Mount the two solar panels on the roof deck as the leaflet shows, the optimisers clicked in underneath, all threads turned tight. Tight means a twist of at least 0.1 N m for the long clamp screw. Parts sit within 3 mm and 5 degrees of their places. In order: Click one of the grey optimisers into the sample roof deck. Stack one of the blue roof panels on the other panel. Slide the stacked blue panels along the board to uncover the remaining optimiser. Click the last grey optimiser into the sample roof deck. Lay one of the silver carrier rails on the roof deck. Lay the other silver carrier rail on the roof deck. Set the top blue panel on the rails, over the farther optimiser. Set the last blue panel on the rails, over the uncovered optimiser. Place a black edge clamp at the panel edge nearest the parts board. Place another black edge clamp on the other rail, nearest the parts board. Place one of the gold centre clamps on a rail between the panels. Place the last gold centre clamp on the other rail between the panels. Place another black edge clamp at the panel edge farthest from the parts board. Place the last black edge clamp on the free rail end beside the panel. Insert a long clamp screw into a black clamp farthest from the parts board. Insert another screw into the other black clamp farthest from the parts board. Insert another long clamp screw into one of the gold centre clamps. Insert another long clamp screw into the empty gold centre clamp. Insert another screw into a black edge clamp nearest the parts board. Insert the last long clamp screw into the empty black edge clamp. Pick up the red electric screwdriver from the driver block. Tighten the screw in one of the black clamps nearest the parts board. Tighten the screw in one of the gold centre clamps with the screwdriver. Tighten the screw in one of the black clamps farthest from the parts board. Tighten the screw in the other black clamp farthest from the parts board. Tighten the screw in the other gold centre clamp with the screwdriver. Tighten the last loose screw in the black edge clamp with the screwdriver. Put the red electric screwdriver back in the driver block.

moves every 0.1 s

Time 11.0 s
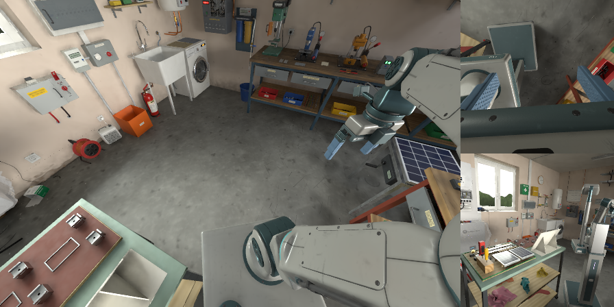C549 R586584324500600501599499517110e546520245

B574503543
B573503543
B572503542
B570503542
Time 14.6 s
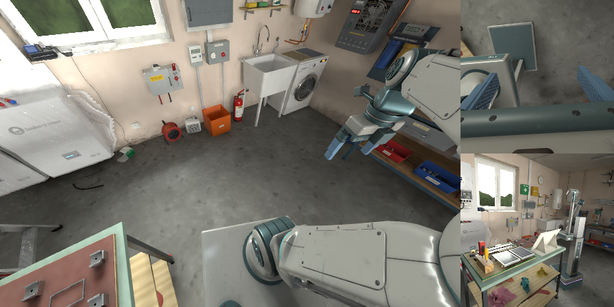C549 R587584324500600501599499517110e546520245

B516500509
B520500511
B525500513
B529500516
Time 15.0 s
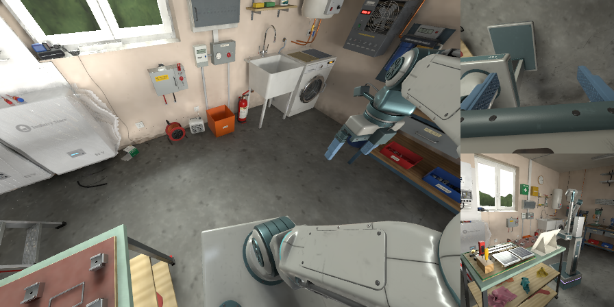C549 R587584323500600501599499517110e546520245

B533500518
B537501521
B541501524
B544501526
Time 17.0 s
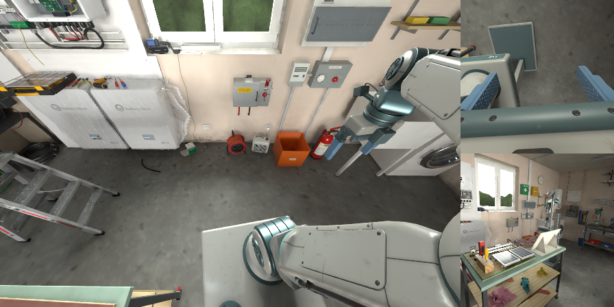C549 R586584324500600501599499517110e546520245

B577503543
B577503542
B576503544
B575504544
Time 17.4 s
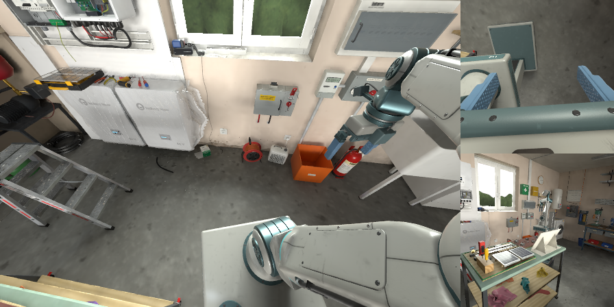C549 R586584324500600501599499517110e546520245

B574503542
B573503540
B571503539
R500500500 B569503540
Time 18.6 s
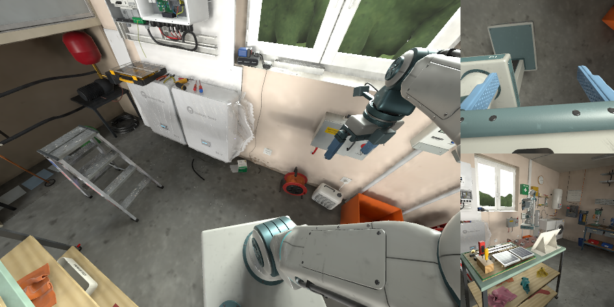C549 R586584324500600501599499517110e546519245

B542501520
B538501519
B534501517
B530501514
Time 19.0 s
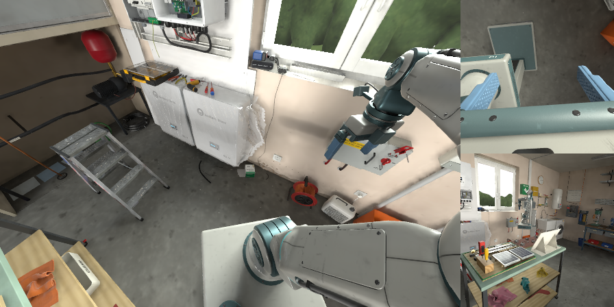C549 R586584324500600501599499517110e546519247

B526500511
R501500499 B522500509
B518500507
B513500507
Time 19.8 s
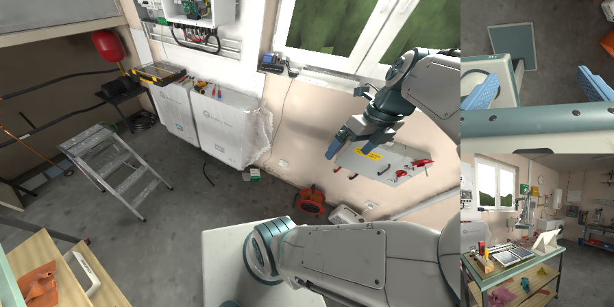C549 R587584323500600501599499517110e546519245

B502500502
B504500505
B508500511
B512500516
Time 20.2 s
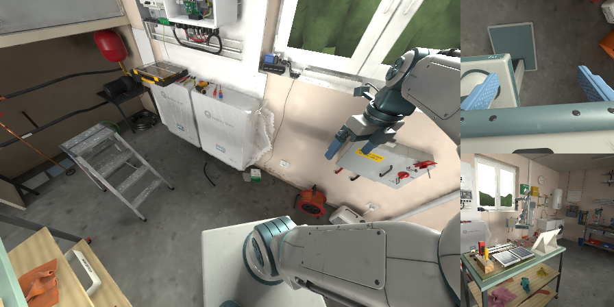C549 R587584324500600501599499517110e546519245

B516500520
B519500523
B523501528
B526501533
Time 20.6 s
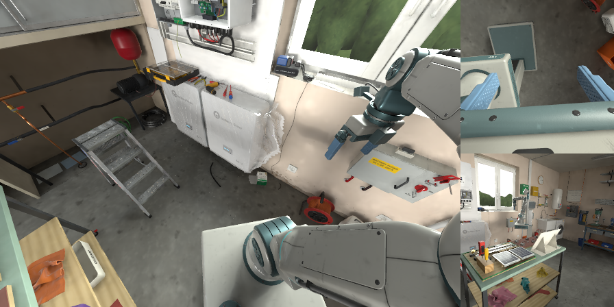C549 R587584324500600501599499517110e546519245

B530501537
R499500501 B533501539
B536501545
B539502551
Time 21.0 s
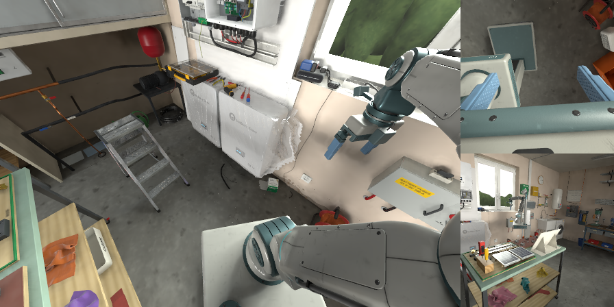C549 R586584324500600501599499517110e546519245

B543502556
B546502559
B548503562
B550503567
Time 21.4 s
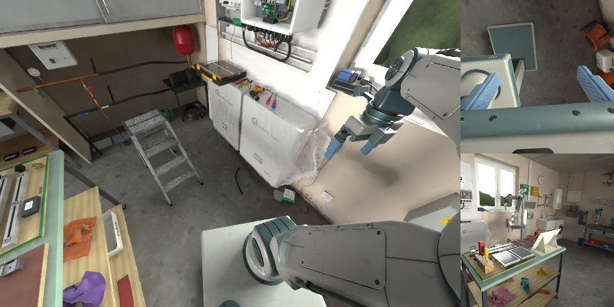C549 R586584324500600501599499517110e546519245

B553504570
B556504571
B558504574
B559504575
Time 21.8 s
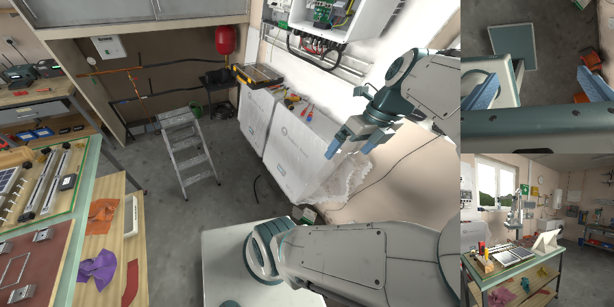C549 R586584324500600501599500517110e545519249

B561505579
B563505582
R499500501 B564505583
B565506583
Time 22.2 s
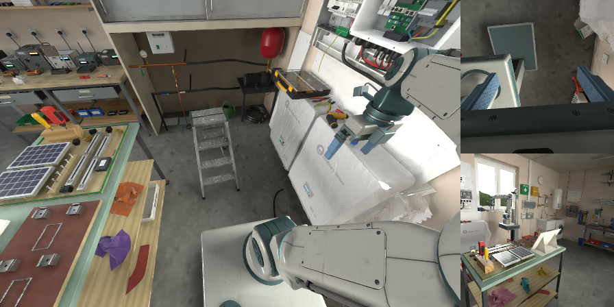C549 R586584324500600501599500517110e545519249

B566506586
B567506585
B568506585
B568506587
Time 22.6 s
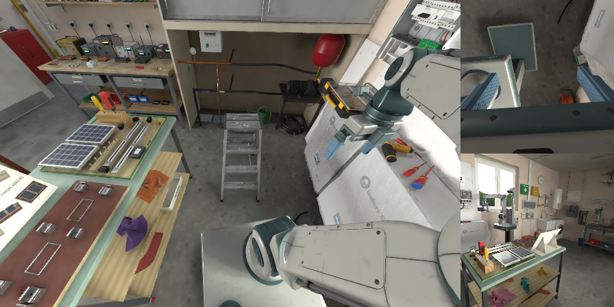C549 R586584324500600501599500517110e546519245

B568506587
B568506587
B567506586
B567506585
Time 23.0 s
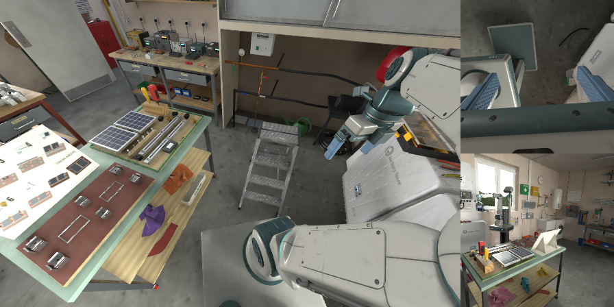C549 R586584324500600501599500517110e546519245

B566506583
B565506582
B564506581
B563506578
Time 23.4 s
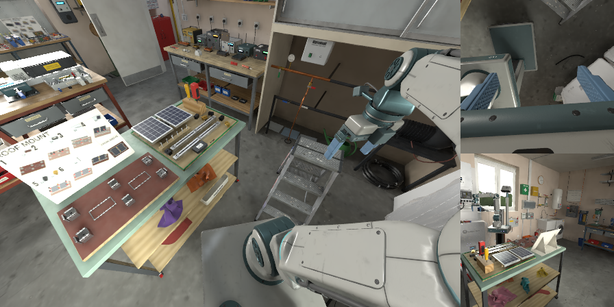C549 R586584324500600501599500517110e546519245

B561505575
B559505572
B557505569
B556504567
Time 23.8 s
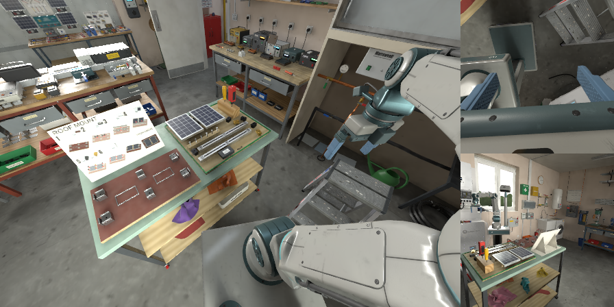C549 R586584324500600501599500517110e545519249

B553504562
B551503560
B548503557
B545503553
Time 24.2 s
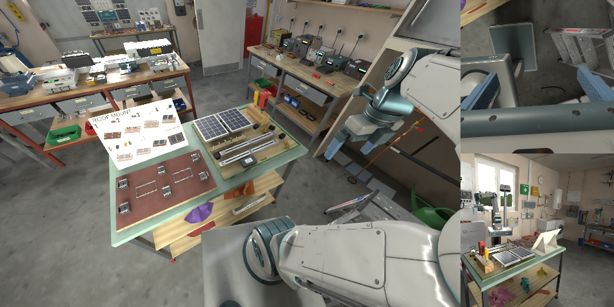C549 R586584324500600501599499517110e546519245

B542502550
B540502545
B537502541
B533501538
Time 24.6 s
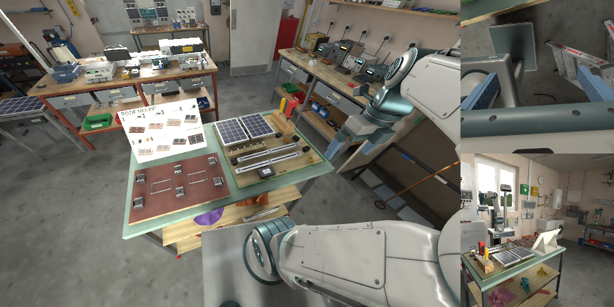C549 R586584324500600501599499517110e546519245

B530501532
B526501528
R501500499 B523500525
B519500520
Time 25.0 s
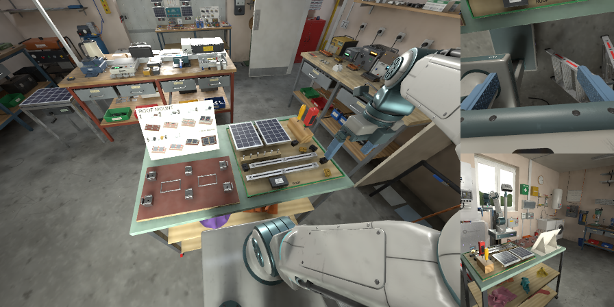C549 R586584324501600501599499517110e546519245

B516500518
B512500515
B509500511
B505500507
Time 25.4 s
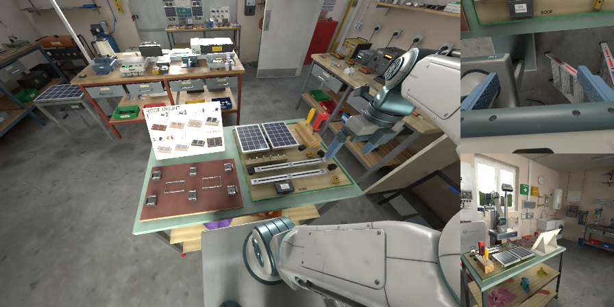C549 R587584323500600501599499517110e546519245

hold
hold
R498510502 B500500500
R495521505
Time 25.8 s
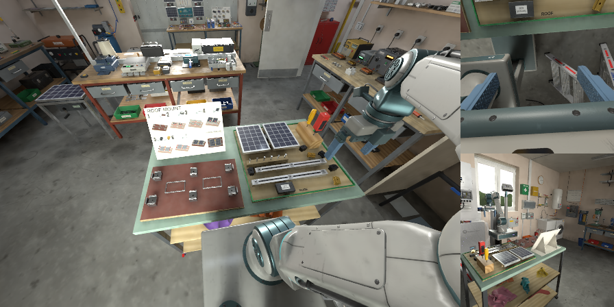C549 R587584324500600501599499517110e546519246

R493534509
R491544511500501500500
R489552513
R488556515
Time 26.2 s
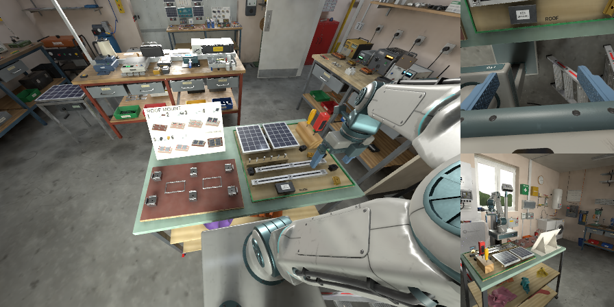C549 R583603328500600500599500516110e544517254

R488558515500501500500
R487559514
R487558515
R488557515501501500500
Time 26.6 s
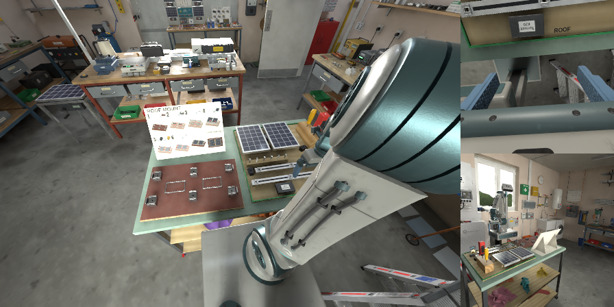C549 R577629335500600500599500516110e536516279

R489558515
R489557514
R490552513500501500500
R491545511
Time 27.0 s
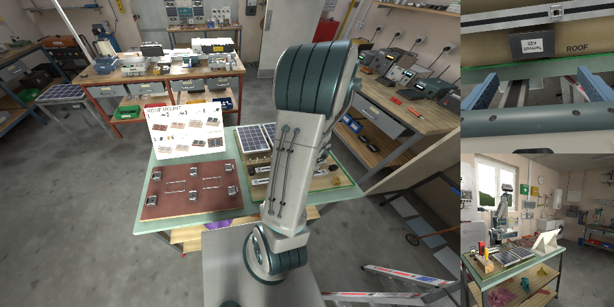C549 R573650340500600500599500514110e530524308

R492534508
R494523506
R497511503
hold
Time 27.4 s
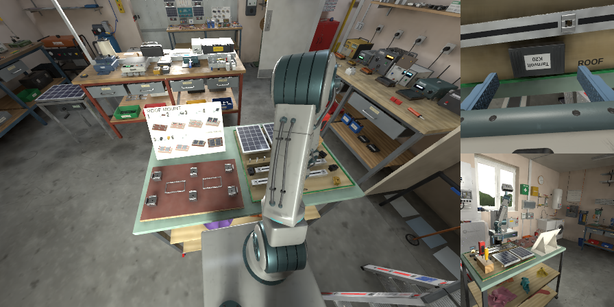C549 R570664343500600500599500514110e533529319

R500500500
hold
R500501501
R500508503
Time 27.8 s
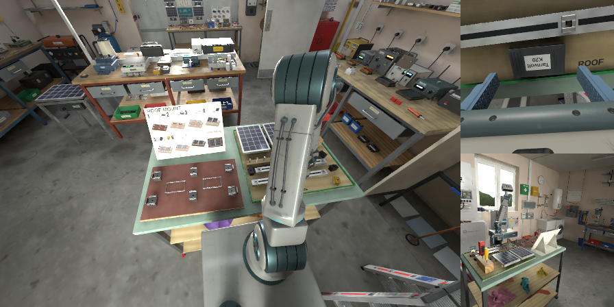C549 R570664343500600500599500514110e533529319

R500515504500499500495
R500519503
R500520502e510512516
R500518501e510511514
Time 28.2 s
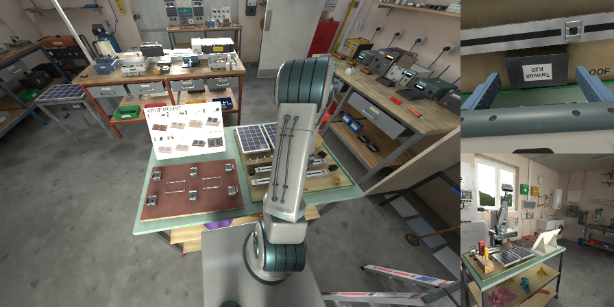C549 R570671344500600500599500515105e537534325

R500514501e509508510
R500508500e507505505
R500503500500500500497e503502502
R500501500500500500497e501501501
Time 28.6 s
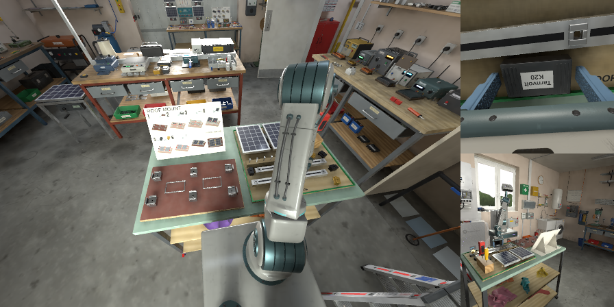C549 R570675345500600500599500515102e539536328

Re501500500
hold
R500500499500500500460
R500500499500500500460
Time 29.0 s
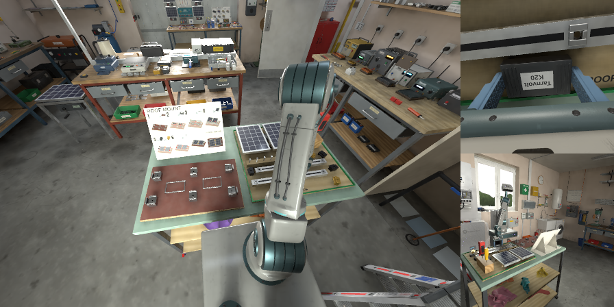C549 R570676345500600500599500515089e540536328

R500500500500500500490
R500500500500500500490
R500500500500500500490
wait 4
R499490500
R495479500
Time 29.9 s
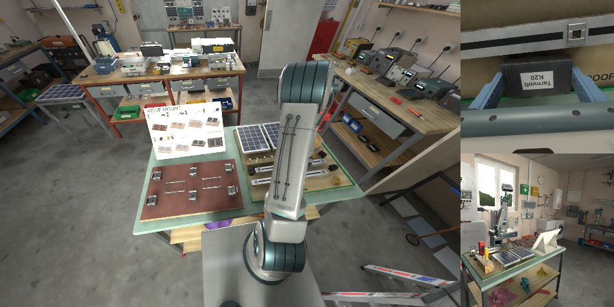C549 R570673344500600500599500515089e539535327

R484473501
R472474502
R456481505e462487478
R442488506e459491480
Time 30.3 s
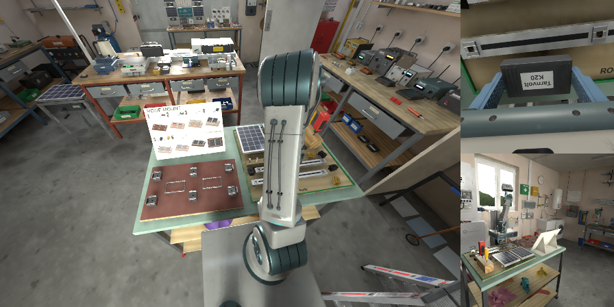C549 R555664346500600500599500514089e526529318

R435492506e460493479
R434492505e463495477
R435492505e465497477
R435491506500501500500
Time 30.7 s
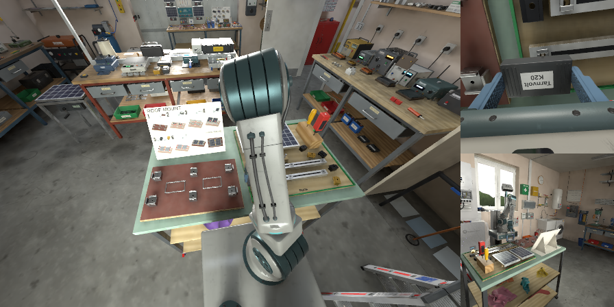C549 R527660348500600500599500514089e509526308

R434491506
R434492506
R435492506
R435492506e471506483
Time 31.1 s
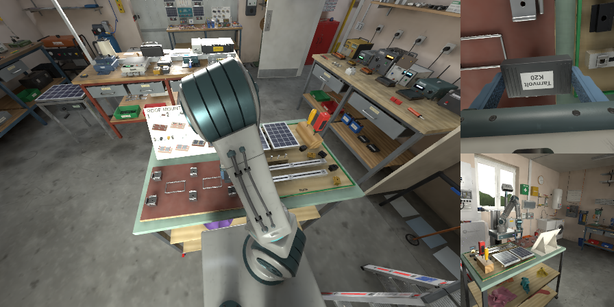C549 R499657351501600500599499514089e496527299

R437494506e470509485
R443498505
R459508504
R475518503500501501500
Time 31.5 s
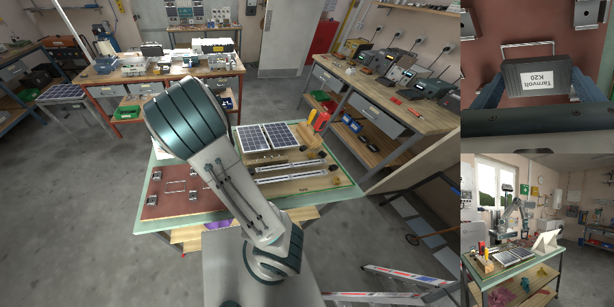C549 R478658352500600500599500514089e484532295

R488522502
R496520501
R500511500
R501504500
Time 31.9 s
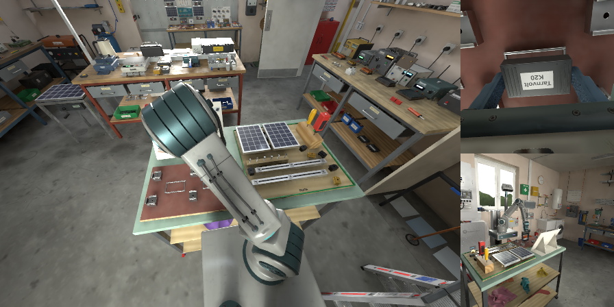C549 R476665353500600500599500513089e480536300

hold
hold
R499507499
R498514498500499500500
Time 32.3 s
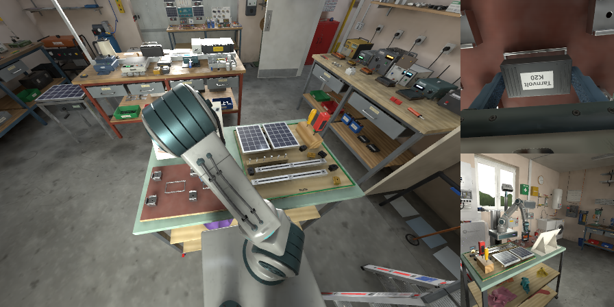C549 R475667353500600500599500513089e480537301

R499516498
R500513498
R500511499
R500510500
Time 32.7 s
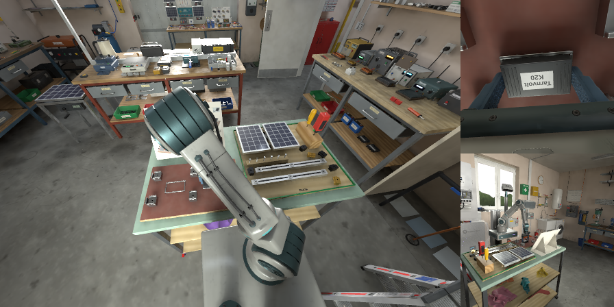C549 R475673352500600500599500514089e478540305

R500510500
R500512500
R500513500
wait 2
R500508500
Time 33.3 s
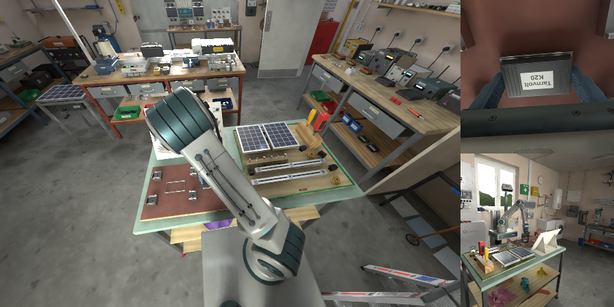C549 R475673353500600500599500514089e477541306

R500504500
R500502500
R500500500
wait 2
R500499500
R500498500
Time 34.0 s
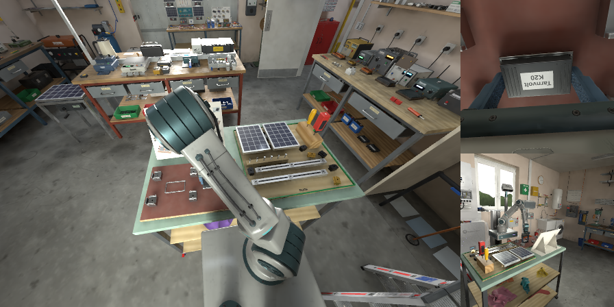C549 R475673352500600500599500514089e478540305

Re495501496
hold
hold
hold
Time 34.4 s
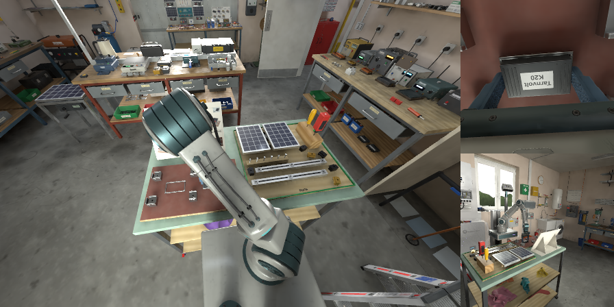C549 R475673352500600500599500514089e477541305

R500499500
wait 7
R500500500500500500514
hold
hold
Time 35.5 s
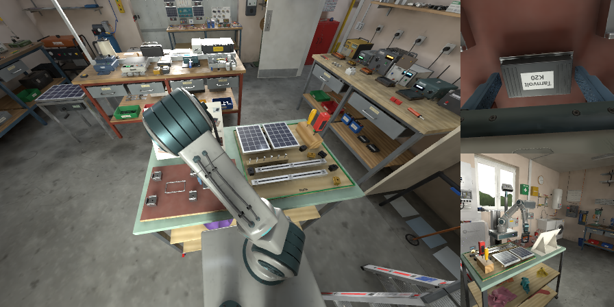C549 R475673352499600500599501514103e477541305

hold
R501498500
R500488500
R500478499500500500507
R500476499
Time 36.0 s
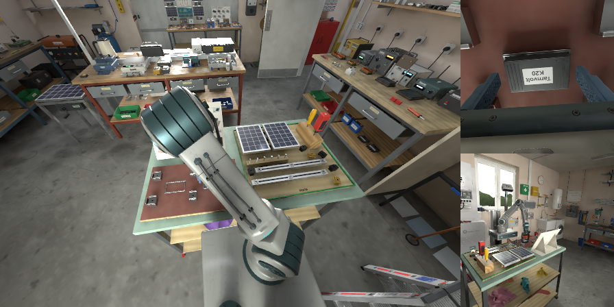C549 R475668352499600500599500514110e479538301

R500480500
R500489501
R500496500
hold
